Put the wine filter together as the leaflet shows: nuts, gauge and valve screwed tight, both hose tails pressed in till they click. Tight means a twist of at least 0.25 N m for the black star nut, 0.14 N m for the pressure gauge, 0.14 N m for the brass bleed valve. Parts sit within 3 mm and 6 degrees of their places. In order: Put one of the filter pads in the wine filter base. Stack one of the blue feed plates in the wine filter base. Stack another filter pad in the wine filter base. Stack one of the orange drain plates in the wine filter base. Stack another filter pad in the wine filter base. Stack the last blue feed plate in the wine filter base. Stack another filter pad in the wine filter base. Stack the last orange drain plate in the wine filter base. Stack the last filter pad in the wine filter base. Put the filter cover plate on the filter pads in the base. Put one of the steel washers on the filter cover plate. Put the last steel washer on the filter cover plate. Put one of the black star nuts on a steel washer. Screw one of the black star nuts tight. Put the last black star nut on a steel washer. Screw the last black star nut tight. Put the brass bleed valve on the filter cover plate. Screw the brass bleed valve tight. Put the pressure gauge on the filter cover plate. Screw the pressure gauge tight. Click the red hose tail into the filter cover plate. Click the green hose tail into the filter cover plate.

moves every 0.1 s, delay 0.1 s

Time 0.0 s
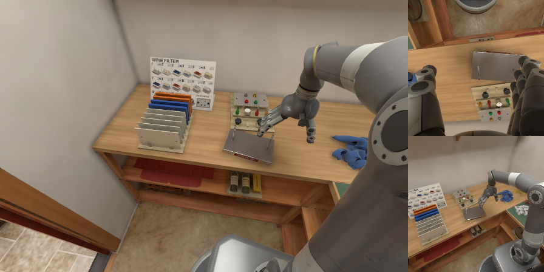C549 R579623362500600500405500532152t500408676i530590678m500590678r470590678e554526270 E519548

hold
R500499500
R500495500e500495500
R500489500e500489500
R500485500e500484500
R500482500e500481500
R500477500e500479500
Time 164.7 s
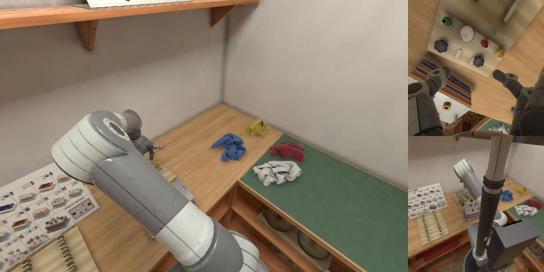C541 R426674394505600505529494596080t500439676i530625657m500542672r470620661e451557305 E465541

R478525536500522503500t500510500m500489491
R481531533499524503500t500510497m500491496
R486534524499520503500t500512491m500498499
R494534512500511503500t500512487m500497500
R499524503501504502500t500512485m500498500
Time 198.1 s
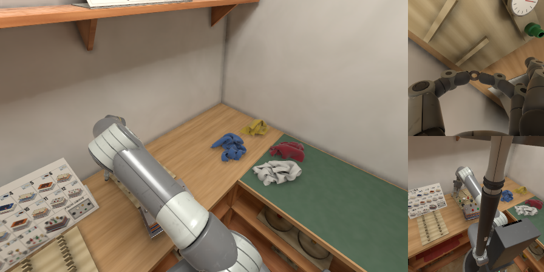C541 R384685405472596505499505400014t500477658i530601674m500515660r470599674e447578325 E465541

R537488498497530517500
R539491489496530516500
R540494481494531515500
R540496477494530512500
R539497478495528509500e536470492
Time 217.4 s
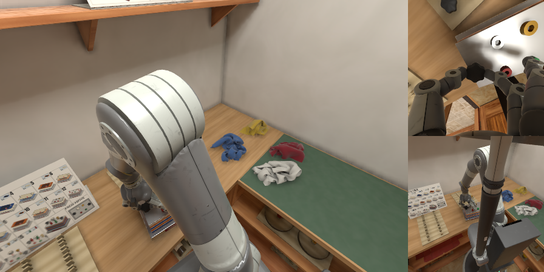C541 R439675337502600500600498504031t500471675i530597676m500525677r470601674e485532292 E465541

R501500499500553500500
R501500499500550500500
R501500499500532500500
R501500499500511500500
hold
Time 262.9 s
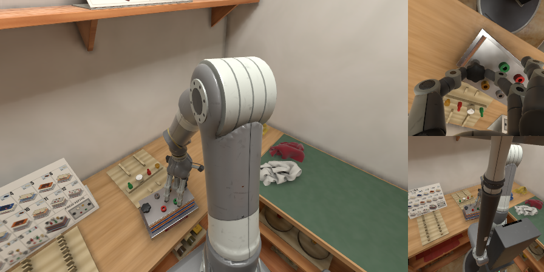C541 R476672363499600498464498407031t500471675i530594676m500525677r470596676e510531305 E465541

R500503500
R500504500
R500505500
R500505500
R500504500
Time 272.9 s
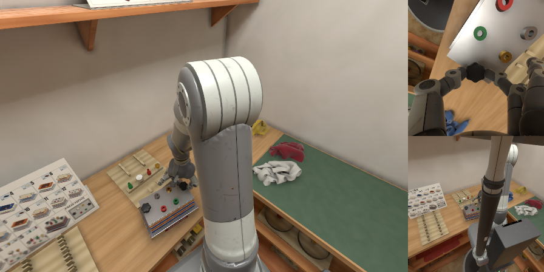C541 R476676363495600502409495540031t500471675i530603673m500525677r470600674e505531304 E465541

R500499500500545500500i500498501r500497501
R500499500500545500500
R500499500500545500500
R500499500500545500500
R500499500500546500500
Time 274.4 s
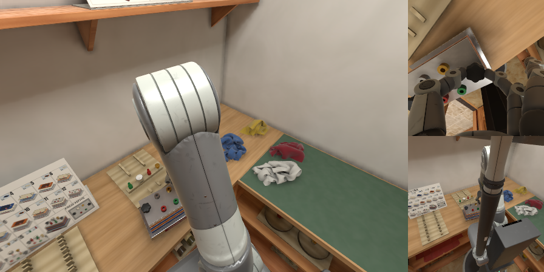C541 R476676363505600500600495504031t500471675i530600675m500525677r470595676e491532301 E465541

R501499500500556500500
R500499500500556500500
R500499500500556500500e492503499
R500499500500550500500
R500499500500529500500
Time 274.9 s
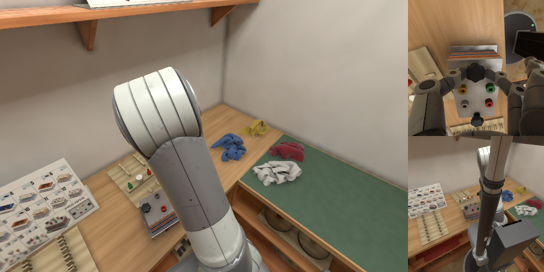C541 R476676363502600495541495409031t500471675i530600675m500525677r470595676e485534300 E465541

hold
R500499500500501500500
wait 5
R500498499
hold
hold
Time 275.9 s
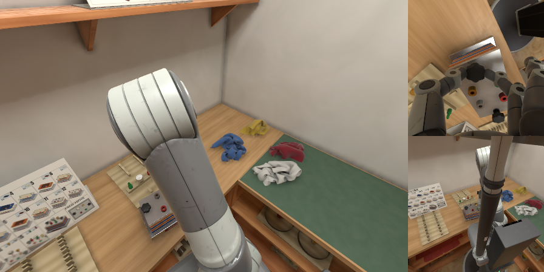C541 R476676363501600495516495401031t500471675i530600675m500525677r470595676e484534299 E465541

Rt500514495i500499500m500479493
Rt500504499m500494499
Rt500499500i500501500m500501500
Rt500498500i500501500m500502500
Rt500497500m500503500
Rt500497500m500503500
hold
Rt500499500i500507496m500503500r500508496
Ri500513492r500516491
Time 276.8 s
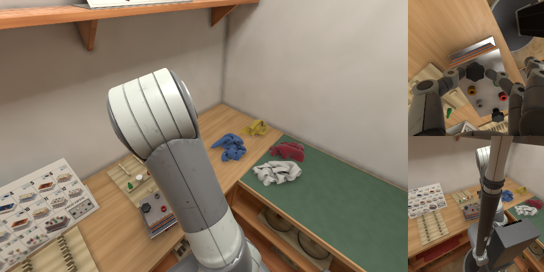C541 R476675363501600495516495401040t500466676i530600675m500530678r470595676e484534299 E465541

Ri500518488m500502500r500517490
R500500500500494500500i500516488r500516490
R500500500500473500500i500509493r500512491
R500500501500453500500i500505496r500510492
R501500501500445500500i500505496r500507494
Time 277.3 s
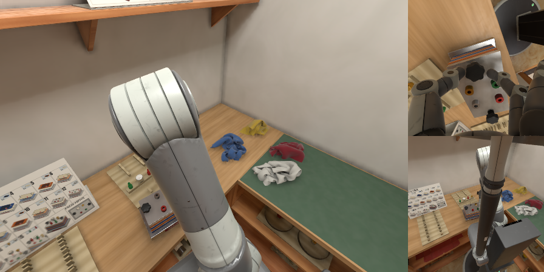C541 R476675363502600495534495406043t500466676i530619662m500532678r470617663e485534300 E465541

R501500500500444500500i500504496
R500500500500445500500r500503498
R500499500500445500500i500503497
R500500499500446500500i500503497
R500500499500447500500
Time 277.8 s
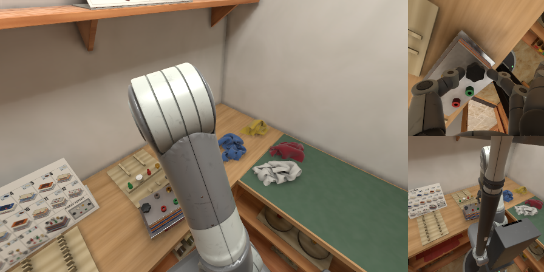C541 R476675363505600499599495485043t500466676i530621661m500532678r470625656e491532301 E465541

R500500500500448500500
R500500501500449500500i500503497
R500500500500450500500
R500499499500451500500i500503497
R500499500500452500500i500503497
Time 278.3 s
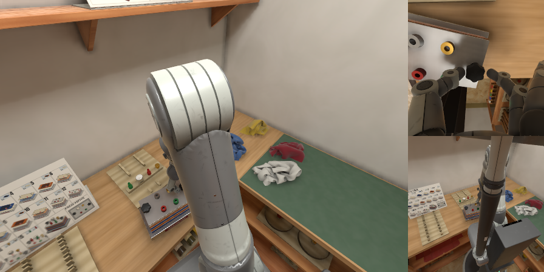C541 R476676363504600504565494576043t500466676i530619662m500532678r470625657e496531300 E465541

R501500500499453500500i500503497
R500500500499454500500i500503497
R500500500500455500500i500503497
R500500500500455500500i500504496
R501500500500455500500
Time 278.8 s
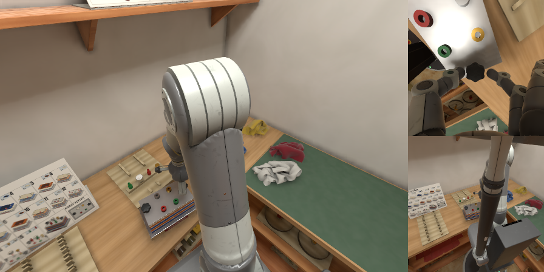C541 R476675363499600505479495598043t500466676i530616664m500532678r470625657e501530301 E465541

R501500501500456501500i500506495
R500500500499456500500
R500500500500456500500
R499500500500455500500i500505496
R500500500500455500500i500505496
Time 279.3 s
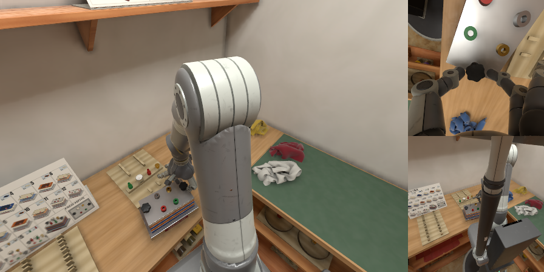C541 R476675363496600503416495554043t500466676i530618663m500532678r470625657e505531303 E465541

R500500500500454500500i500505496
R500500500500454500500i500504496
R500500500500453500500
R501500500499454500500
R500500500500470500500
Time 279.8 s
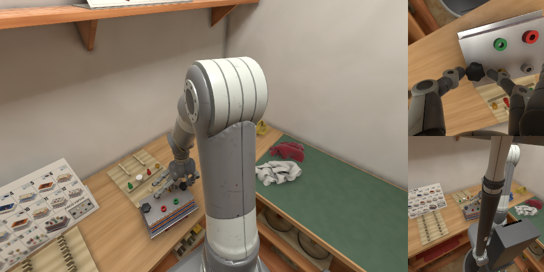C541 R476675363495600498409495460043t500466676i530623658m500532678r470625657e508531307 E465541

R500500501500490500500
hold
R500500500
hold
hold
hold
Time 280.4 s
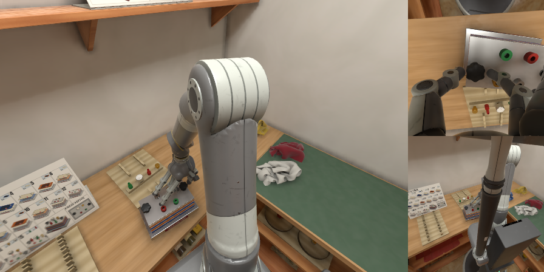C541 R476675363496600496423495437043t500466676i530624657m500532678r470625657e509532308 E465541

R500501500
hold
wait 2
Rt500505500m500495500
hold
Rt500505500m500495500
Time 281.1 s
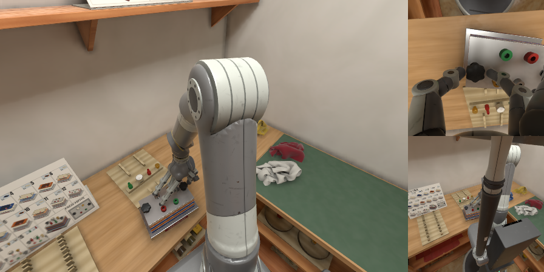C541 R476676363496600496422495437039t500467676i530624657m500530678r470625657e509532308 E465541

Rt500501500m500499500
Rt500507498i500498502m500489497r500498502
Rt500515495i500494505m500478492r500495505
Rt500521493i500493506m500469488r500492507
Ri500492506m500471488r500492507
R500499500500509500500t500521493i500492506m500470488r500492506
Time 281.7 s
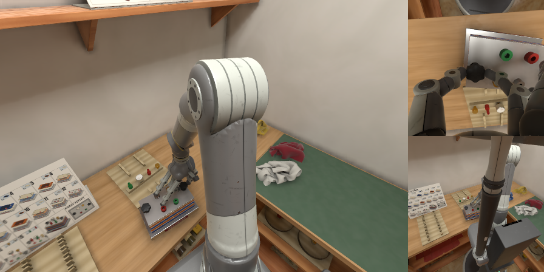C541 R476676363496600496422495437034t500469676i530619662m500526678r470619662e509532308 E465541

R500499500500529500500i500492506r500492506
R500499500500544500500i500492505r500493505
R500499500500548500500i500492505r500493505
R500499500500547500500i500492505r500496503
R500499500500546500500i500492505
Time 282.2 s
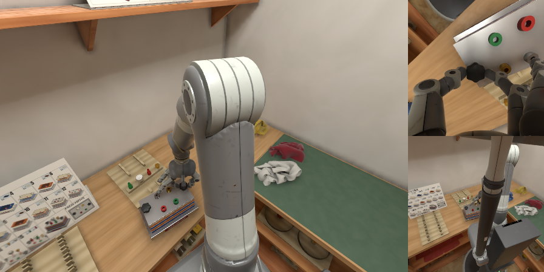C541 R476676363495600500400495499033t500470676i530607670m500526678r470608670e507531306 E465541

R500499500500545500500i500492504r500500499
R500499500500545500500
R500499500500545500500i500495502r500501499
R500499500500544500500
R500499500500544500500
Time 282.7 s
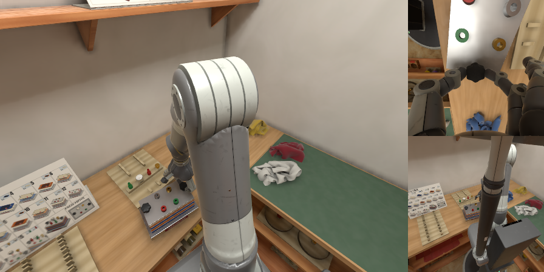C541 R476676363496600504436495576033t500470676i530597675m500526678r470603674e504531303 E465541

R500499500500545500500
R500499500500545500500
R500499500500546500500
R500499500500547499500
R500499500500547499500
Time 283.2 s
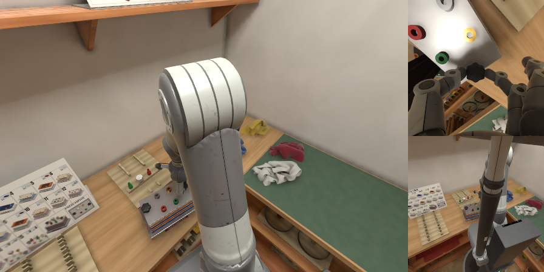C541 R476676363501600505518495598033t500470676i530596676m500526678r470603674e500531301 E465541

R500499500500548500500
R500499500500549500500
R500499500500550500500
R500499500501551500500
R500499500501552500500
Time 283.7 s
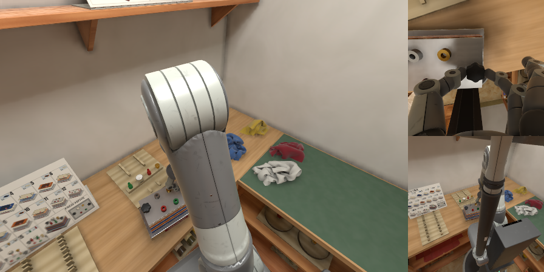C541 R476676363505600502591495542033t500470676i530596676m500526678r470603674e494532301 E465541

R501499500500553500500
R501499500500555500500
R500499500500556500500
R500500499500556500500
R501499500500556500500
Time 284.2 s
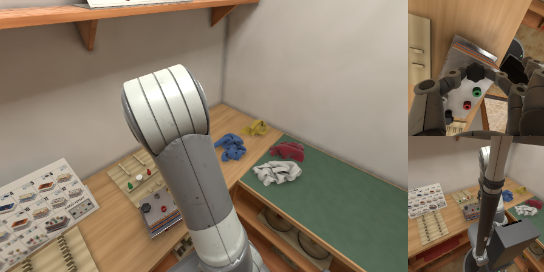C541 R476676363504600497581495441033t500470676i530596676m500526678r470603674e488533300 E465541

R500499500500555500500
R500499499500548500500
R500499499500527500500
hold
R500499500500500500500
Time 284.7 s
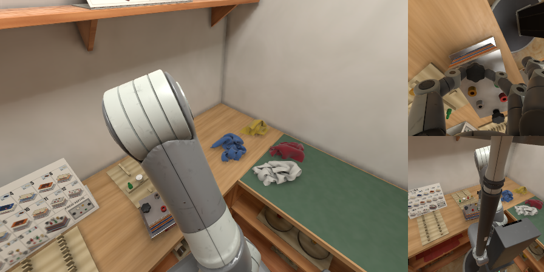C541 R476676363501600495515495401033t500470676i530596676m500526678r470603674e482535299 E465541

hold
Rt500514496m500480494r500503498
Rt500503499m500495499r500501499
Rt500499500m500501500r500501500
Rt500498500m500502500
Rt500497500m500503500
hold
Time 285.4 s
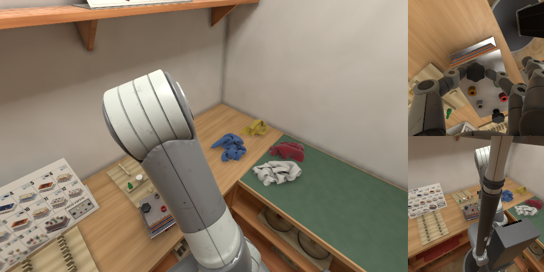C541 R476676363501600495516495401038t500467676i530596676m500529678r470602674e482535299 E465541

Rt500498500i500505497m500502500r500504498
Rt500499500i500514493m500502500r500511493
R500500500500493500500i500517490r500515489
R500500500500471500500i500516490r500510493
R501500500500452500500i500515489
R501500500500445500500i500511492r500505496
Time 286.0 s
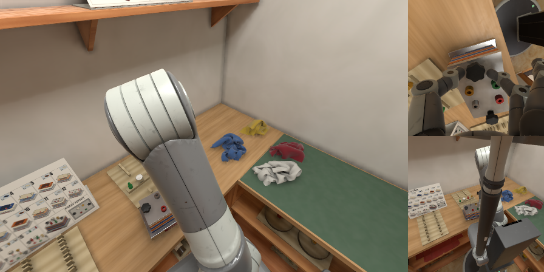C541 R476676363502600495536495407043t500465676i530612667m500532678r470614666e484534300 E465541

R500500500500444500500i500507494r500506495
R500500500500444500500i500503497r500507494
R500500500500445500500i500501499r500506495
R500500500500446500500
R500500499500447500500i500503497
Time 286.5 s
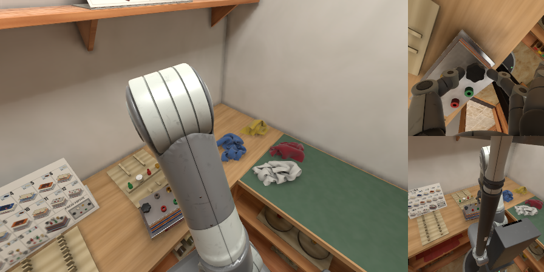C541 R476676363505600500599495488043t500465676i530620661m500532678r470623659e490533301 E465541

R500499500500448500500i500504496
R500499500500449500500
R500500500500451500500i500503497
R501500500500452500500
R500500500500452500500
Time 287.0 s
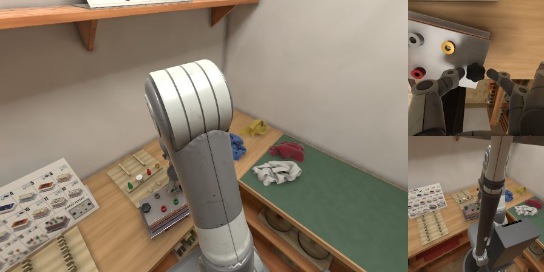C541 R476676363503600504563494577043t500465676i530621660m500532678r470623658e496531301 E465541

R500500500500453500500i500503497
R500500500500454500500
R500500500499455500500i500503497
R501500500499455500500i500503497
R501500500500456500500i500503497
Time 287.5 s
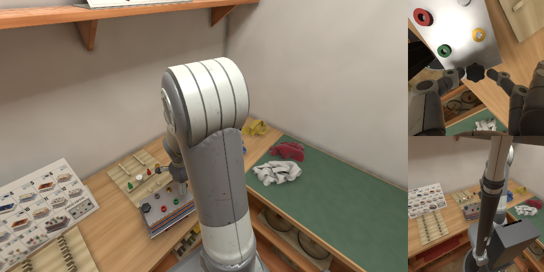C541 R476676363499600505477495597043t500465676i530619662m500532678r470623658e501531302 E465541

R500500500500456500500i500503497
R500499500500455500500
R500500500500455500500
R500500500500456500500
R500500500499455500500
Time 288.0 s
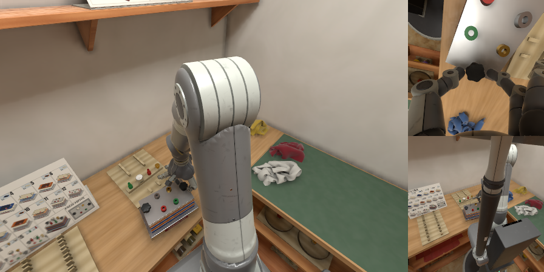C541 R476676363496600503415495552043t500465676i530616665m500532678r470623658e505531304 E465541

R500500500499454500500i500506495
R500500500500453500500
R500500500500451500500
R500500500500455500500i500505496
R500500501500474500500i500505496
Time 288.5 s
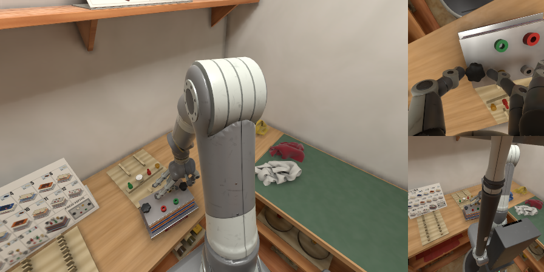C541 R476676363496600498410495457043t500465676i530618663m500532678r470623658e508532307 E465541

R500500500500492500500i500505496
Ri500504496
R500500500
Rt500505500i500502498m500495500
hold
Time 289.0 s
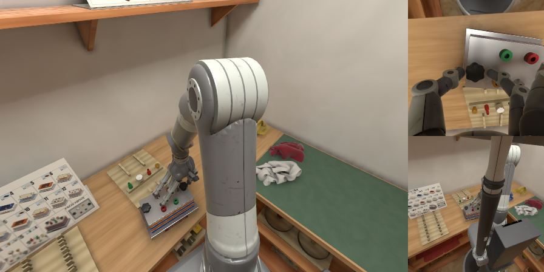C541 R476676363496600497423495437043t500465676i530622660m500532678r470623658e509532308 E465541

Rt500505500m500495500
Rt500502500m500495500
Rt500505499i500502498m500492498r500500499
Rt500513496i500499501m500482493r500497502
Rt500520493i500495504m500472488r500494505
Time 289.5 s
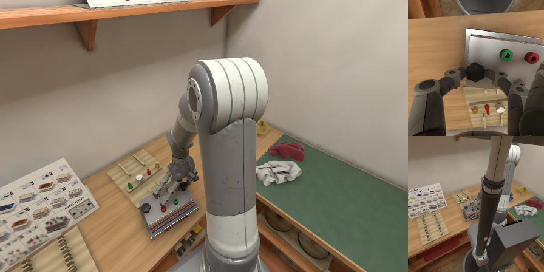C541 R476676363496600497423495437034t500469676i530621660m500526678r470623659e509532308 E465541

Ri500493506r500493505
R500499500500505500500t500520493i500492506m500472489r500494504
R500499500500524500500i500492506r500496503
R500499500500542500500i500493505
R500499500500548500500r500502499
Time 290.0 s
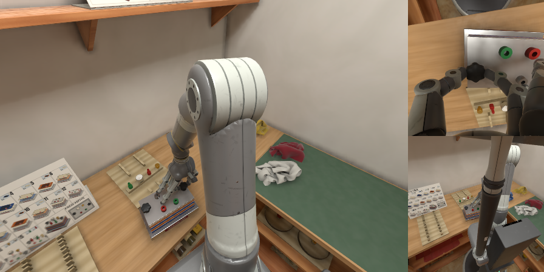C541 R476676363496600497413495451031t500471675i530612667m500525677r470607671e508532308 E465541

R500499500500548500500
R500499500500547500500
R500499500500546500500
R500499500500546500500
R500499500500546500500
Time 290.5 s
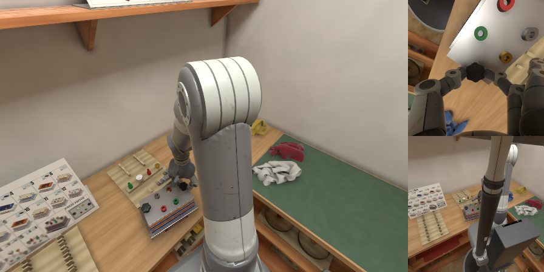C541 R476676363495600501405495531030t500471675i530608671m500525677r470609670e505531305 E465541

R500499500501545500500
R500499500501545500500
R500499500500546500500
R500499500500546500500
R500499500500546500500
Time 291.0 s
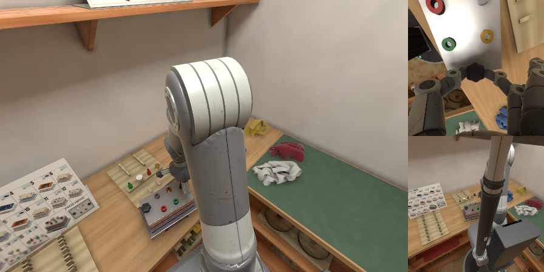C541 R476676363498600505473495596031t500471675i530608671m500525677r470609670e501531302 E465541

R500499500500546500500
R500499500500547500500
R500499500500548500500
R500499500500549500500
R500499500500550500500
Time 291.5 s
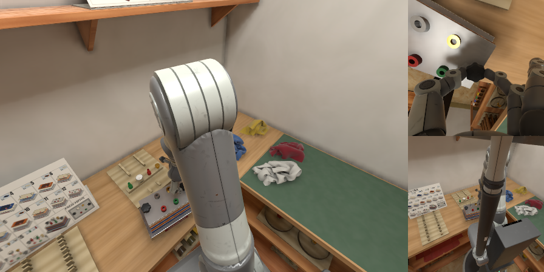C541 R476676363503600504559495580031t500471675i530608671m500525678r470609670e496531301 E465541

R500499500500551500500t500519494m500473490r500499500
R500500500500552500500
R500500500500553500500r500498501
R500499500500553500500t500518494m500474490r500494503
R500500500500552500500
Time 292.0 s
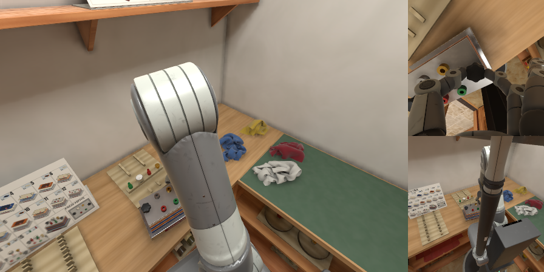C541 R476676363505600500600495493031t500471676i530608671m500525678r470607670e490533301 E465541

R500500500500552500500r500495503
R501499500500552500500t500517494m500475490r500495503e493502499
R500499500500552500500
R500500500500552500500
R500499500500544500500
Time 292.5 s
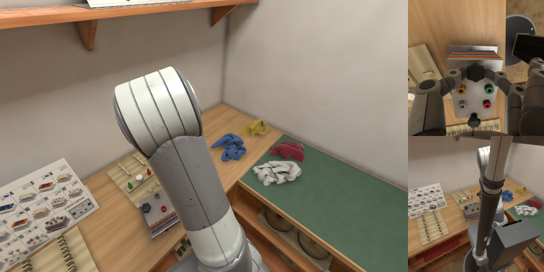C541 R476676363503600496555495417031t500471676i530608671m500525678r470600675e485534300 E465541

R500499500500523500500
R500500500500506500500
hold
R500499499
Rt500510497m500484495
Rt500502499m500497499
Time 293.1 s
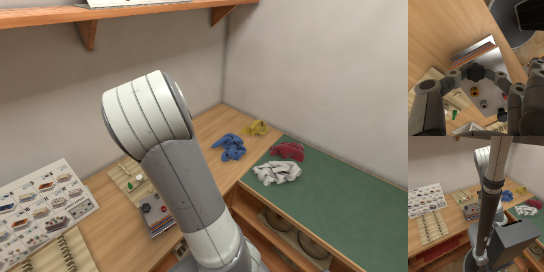C541 R476676363500600495507495400031t500471676i530608671m500525678r470598676e482535299 E465541

Rt500499500m500501500
Rt500498500m500503500
Rt500497500m500503500
R500500500t500497500m500504500
Rt500497500
Rt500499500i500505497m500503500r500508496
Ri500509493r500515491
Ri500507495r500514491
R500500500500491500500i500513490m500501500r500510493
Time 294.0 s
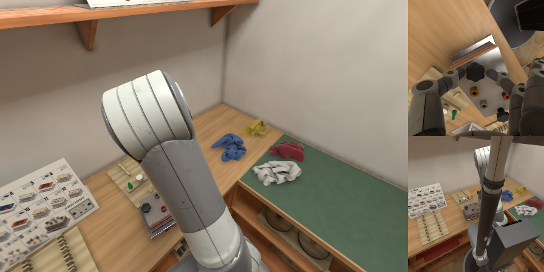C541 R476676363500600495507495400042t500466676i530611668m500532678r470605672e482535299 E465541

R500500500500470500500r500511492
R501500501500453500500r500511491
R501500500500447500500i500505496
R500499500500447500500i500504496
R500499500500446500500i500502498r500502498
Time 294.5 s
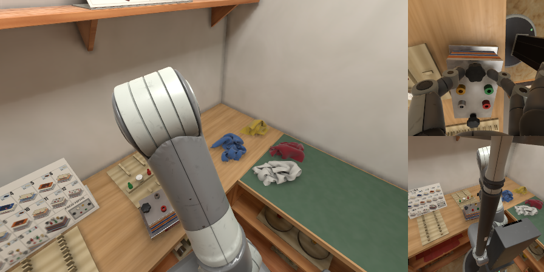C541 R476676363503600496564495424043t500466676i530622659m500532678r470622659e485534300 E465541

R500500500500446500500
R500500500500447500500r500501499
R500500500500447500500
R500500500500447500500
R500500500500447500500
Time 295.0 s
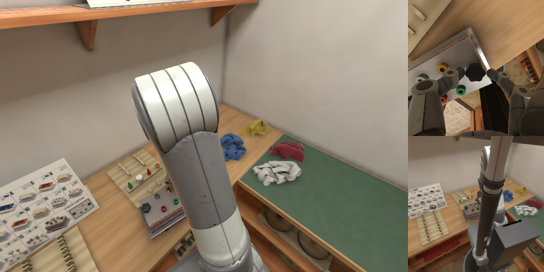C541 R476676363505600501598494518043t500466676i530624657m500532678r470624657e492532301 E465541

R500500500500449500500
R501500499500451500500
R500499500500453500500
R500499500500454500500
R500500500499455500500
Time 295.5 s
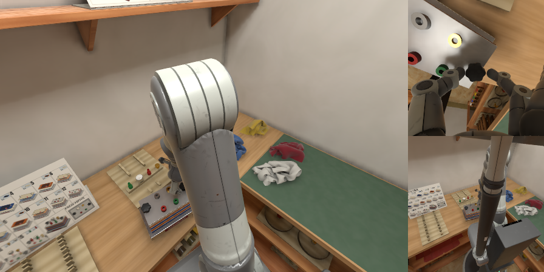C541 R476676363502600505540494592043t500466676i530624657m500532678r470624657e497531301 E465541

R500500500499455500500
R500500500500455500500
R501500500500456500500
R501500500500456500500
R500500500499456500500
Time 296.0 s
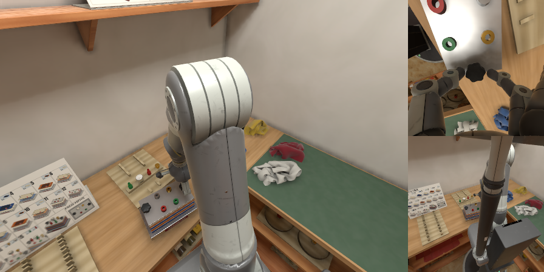C541 R476676363498600505454495589043t500466676i530624657m500532678r470624657e502531302 E465541

R500500500499455500500
R500500500500455501500
R500500500500454501500
R500500500500453500500
R500500501500453500500
